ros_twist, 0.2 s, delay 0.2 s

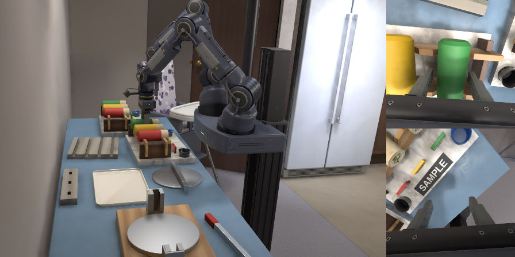R 322 -404 171, 0 0 -100, -68 -74 0, 65. L 408 -93 100, 1 0 -100, 4 -100 0, 62. Base. Camera 668 1553 590, -27 -92 -29, -96 27 6

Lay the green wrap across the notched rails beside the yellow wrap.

right_twist: {linear: {x: 0.000, y: 0.000, z: 0.000}, angular: {x: 0.00, y: 0.00, z: 0.00}}
right_gripper: {position: 0.065}
left_twist: {linear: {x: -0.005, y: 0.006, z: 0.151}, angular: {x: 0.00, y: 0.00, z: 0.00}}
left_gripper: {position: 0.080}
cmd_vel: {linear: {x: 0.000, y: 0.000}, angular: {z: 0.00}}
